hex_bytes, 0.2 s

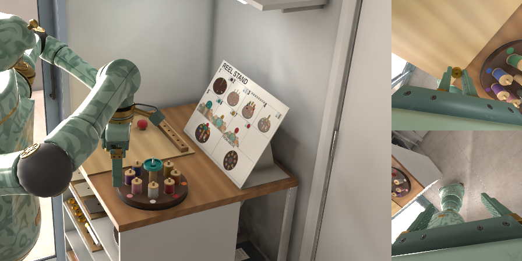R -132 720 1154, 0 100 0, 5 0 -100, 110. L -233 1010 1739, 1 100 0, 77 -1 -64, 23. Base. Camera 1086, 2 47 88, 100 -5 0

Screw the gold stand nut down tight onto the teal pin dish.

800800800800800800000802A157128177F7763FFF800800800
